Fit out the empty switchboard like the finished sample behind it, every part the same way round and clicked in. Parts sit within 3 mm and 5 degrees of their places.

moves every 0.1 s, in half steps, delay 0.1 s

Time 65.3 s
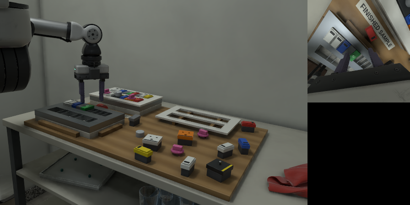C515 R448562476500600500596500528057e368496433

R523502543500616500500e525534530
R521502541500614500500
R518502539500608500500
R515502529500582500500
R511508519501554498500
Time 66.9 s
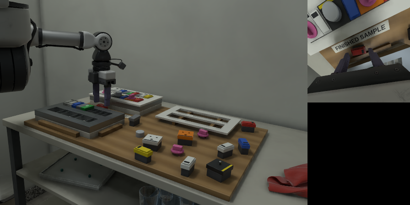C515 R452569488500600500573500431057e376506441

R500508500500500500460
hold
hold
hold
R500502500500500500460
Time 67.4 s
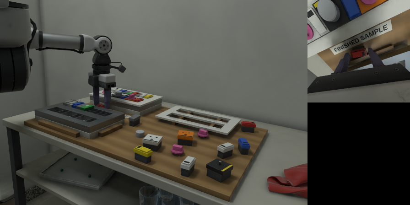C515 R453571488500600500573500431051e376507441

R500502500500500500490
R500500500500500500490
R500500500500500500490
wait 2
R500484500
R500464500
R498434496500492500500
R497418490500478500500
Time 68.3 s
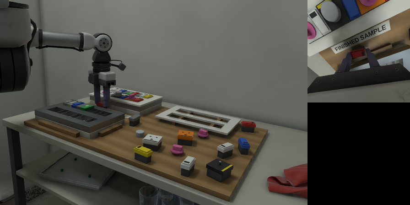C515 R453568488500600500572500431044e376506441

R496436476499448502500
R494468462499420502500
R491492453500398500500
R489498449500388500500
R489500446500384500500e475476473
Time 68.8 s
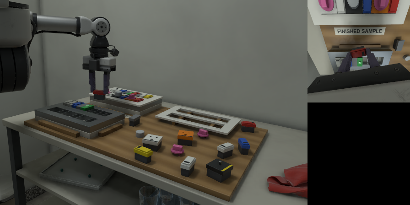C515 R451556480500600500599500486044e371494435

R489500446500382500500
R490500447500386500500
R491500450499392502500
R494500462499418502500
R496502476500444500500
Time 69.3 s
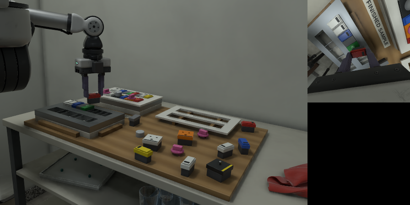C515 R449556468500600500573500568044e368488430

R499506489498472499500
R498510496
R498508499
R500504500
hold
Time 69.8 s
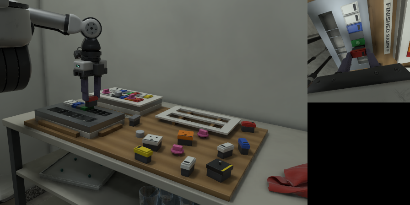C515 R448557464500600499553501585044e367486428

hold
R502508501
R502518504
R502524504
R502528501
R503528500
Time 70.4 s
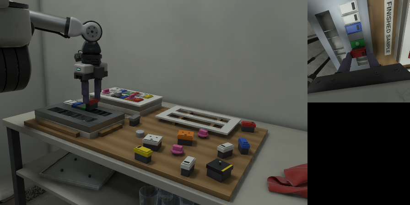C515 R449560465500600499553501585044e367487429

R501530498
R500530500
R500532500500500500500
R500530500
R500532500
